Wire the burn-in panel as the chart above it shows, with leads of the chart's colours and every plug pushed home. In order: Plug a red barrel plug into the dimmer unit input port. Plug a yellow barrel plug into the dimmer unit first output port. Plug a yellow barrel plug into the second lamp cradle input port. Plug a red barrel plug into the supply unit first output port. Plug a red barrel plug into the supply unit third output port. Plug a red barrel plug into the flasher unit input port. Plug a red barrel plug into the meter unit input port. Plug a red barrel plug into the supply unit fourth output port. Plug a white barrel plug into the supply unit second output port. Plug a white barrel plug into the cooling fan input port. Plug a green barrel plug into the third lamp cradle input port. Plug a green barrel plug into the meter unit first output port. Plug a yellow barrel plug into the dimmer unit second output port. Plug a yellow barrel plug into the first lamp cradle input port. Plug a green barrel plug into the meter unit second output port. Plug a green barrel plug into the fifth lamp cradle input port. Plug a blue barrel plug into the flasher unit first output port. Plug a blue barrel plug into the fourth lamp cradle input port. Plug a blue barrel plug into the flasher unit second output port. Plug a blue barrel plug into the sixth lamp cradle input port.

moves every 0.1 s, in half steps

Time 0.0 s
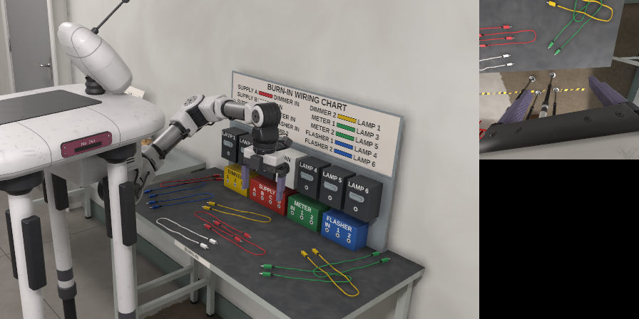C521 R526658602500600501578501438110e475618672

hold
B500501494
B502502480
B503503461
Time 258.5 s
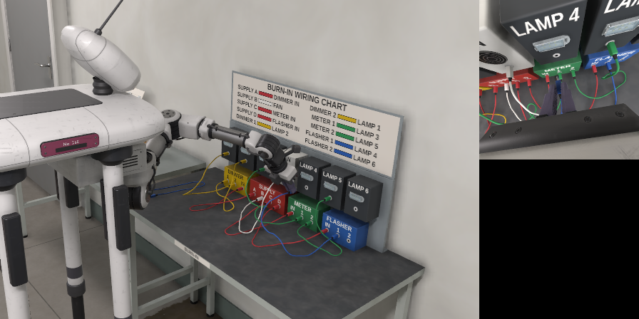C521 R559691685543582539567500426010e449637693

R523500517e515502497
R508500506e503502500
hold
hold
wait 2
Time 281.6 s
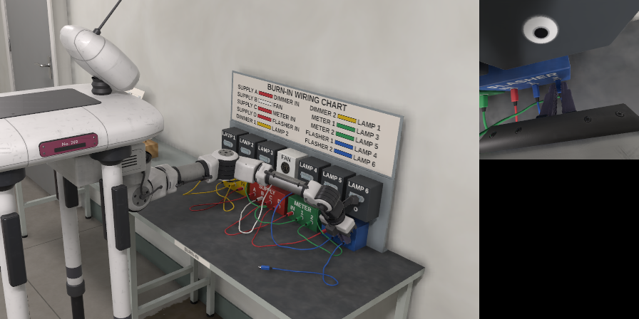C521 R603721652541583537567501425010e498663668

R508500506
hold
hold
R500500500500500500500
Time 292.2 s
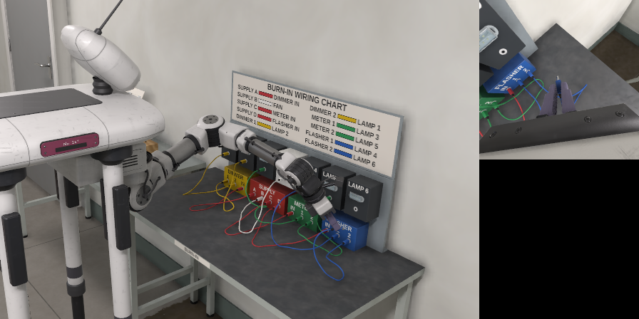C521 R587693623556581514524500403010e487635674

R492482556500428500500e522500480
R497482563501428498500e522488474
R514486567500442500500e522488474
R540496570500464500500e522504480
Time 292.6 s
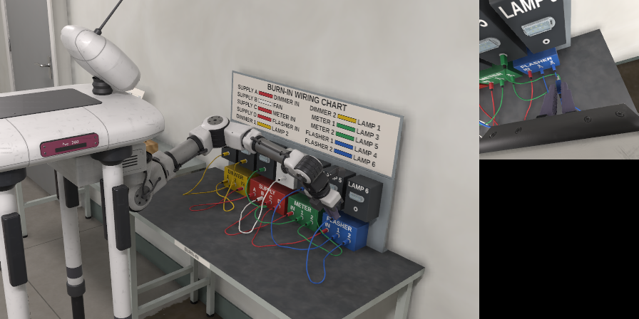C521 R588690636545581537563500423010e491634670

R555502565502484501500e520514486
R551504548e516516490
R532502527e510510495
R515500513e501502498
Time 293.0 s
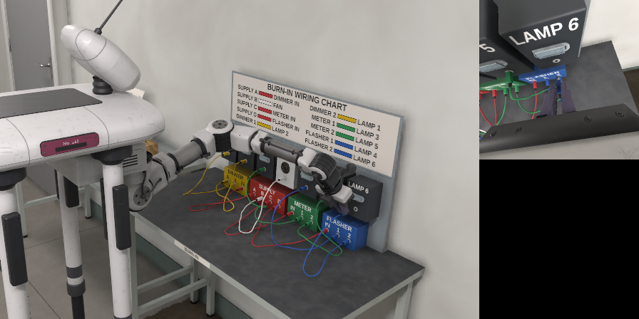C521 R597690645543581539566501425010e495637668

hold
hold
hold
hold
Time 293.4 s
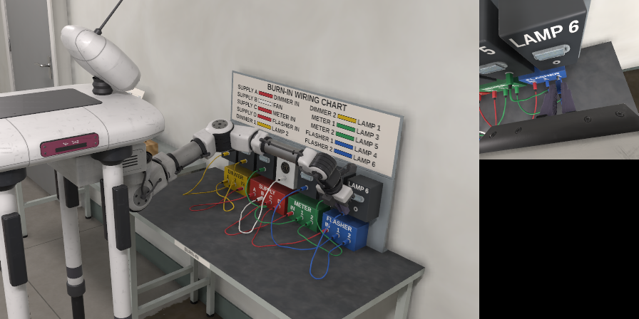C521 R597690645543581539566501425010e495637667

hold
hold
R515500507498500499500
R528500513
R531502516
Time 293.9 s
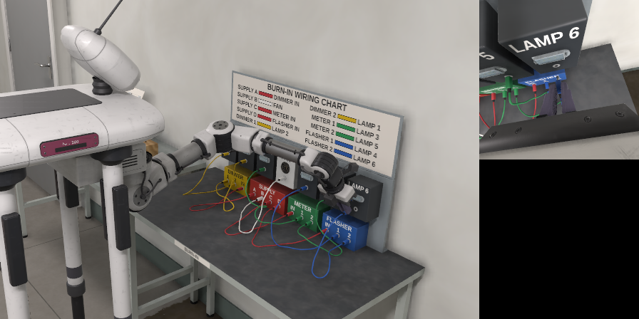C521 R600690646544581539566500425010e496638667

R526502516
R521500518500500500500
R520498520
R523500519
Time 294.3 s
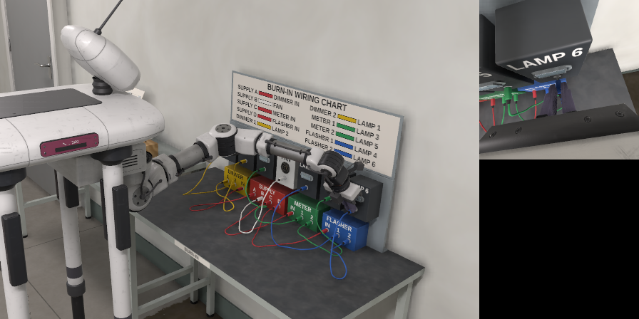C521 R604690649543582538566500425010e498640665

R526500522
R524500521
hold
R514500509
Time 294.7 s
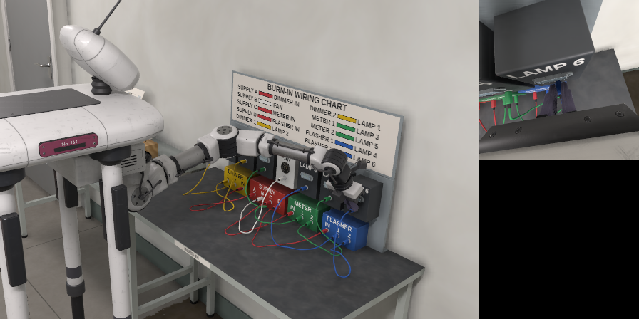C521 R606690651541583538566501425010e499641664

R509500505e495492503
R506500505
hold
hold
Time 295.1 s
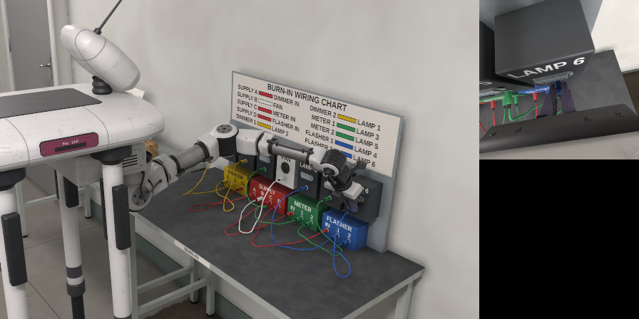C521 R606690651542582538566500425010e498640664

R502502501500500500500
hold
hold
hold
R500500500
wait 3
R500500500500500500515
hold
hold
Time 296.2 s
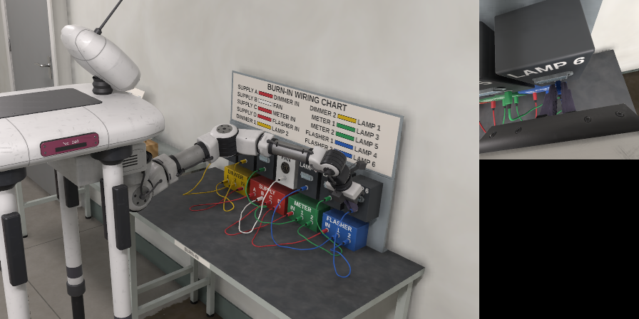C521 R606690651543582538566500425012e498640664

hold
hold
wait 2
R492492494500500497500
R481478482
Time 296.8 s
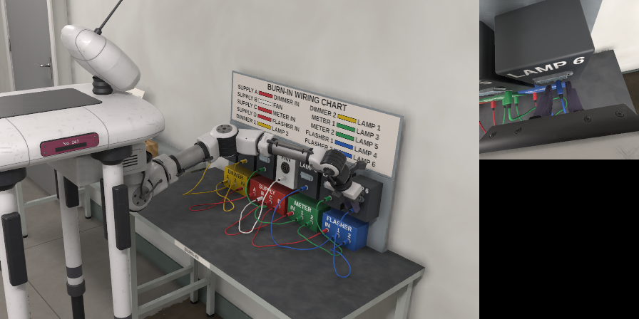C521 R605690650543582538566500425025e498639665

R462472465
R442476448e477468512
R423492440e472470518
R410502439500502500500e469482524
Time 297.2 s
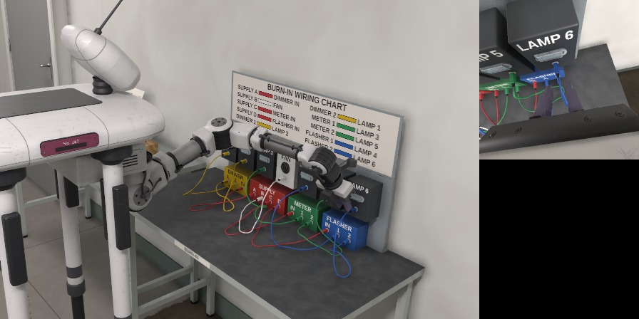C521 R595685641544581538566499425025e494634668

R399514465502504501500e458512546
R394516502500508503500
R392516537499510502500
R395514553499512502500
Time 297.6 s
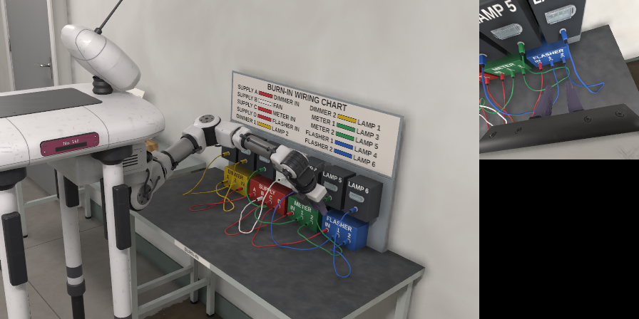C521 R574688639546581536562500422025e481636679

R397514557500512500500e388504568
R396514558499512502500e380502558
R396516558499512502500e372506552
R396516558499512502500e366514544
